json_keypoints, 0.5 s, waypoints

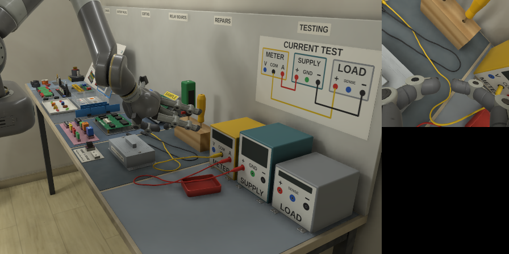R 531 -53 124, 62 17 -76, 57 -76 30, 15, tips 0 -20 158, 30 125 157, 0 18 160, -30 124 157. Base. Camera 26 -950 509, 53 77 -35, 83 -56 0
{"arm": {"points": [456.2, -73.0, 215.1, 521.3, -39.9, 118.4, 541.0, -66.3, 128.7], "thumb": [0.0, -19.8, 157.7], "index": [30.3, 124.9, 156.7], "middle": [0.0, 18.0, 160.1], "ring": [-30.3, 124.3, 157.0]}, "base": [0.0, 0.0, 0.000]}

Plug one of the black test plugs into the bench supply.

{"arm": {"points": [469.1, 20.9, 205.8, 493.8, 92.3, 111.0, 526.1, 81.6, 117.7], "thumb": [0.0, -19.3, 157.9], "index": [30.3, 125.2, 156.5], "middle": [0.0, 18.1, 160.0], "ring": [-30.3, 124.6, 156.7]}, "base": [0.2, 0.0, 0.000]}
